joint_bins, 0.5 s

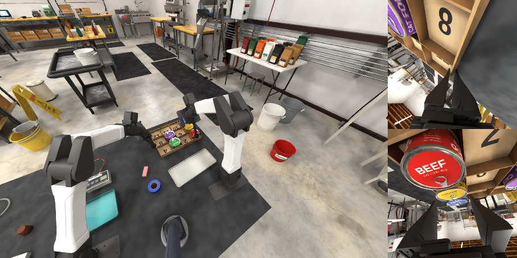R joints 3 11 114 16 91 1, 485 -279 53, 63 2 -78, -4 100 -1, 75. L joints 31 41 83 15 88 46, 527 -26 18, 55 -38 -75, -9 86 -50, 12. Camera -88 -36 647, 63 -31 -72, -44 -90 0

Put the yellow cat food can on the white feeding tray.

128 133 137 117 128 128 255 128 128 128 128 128 128 36
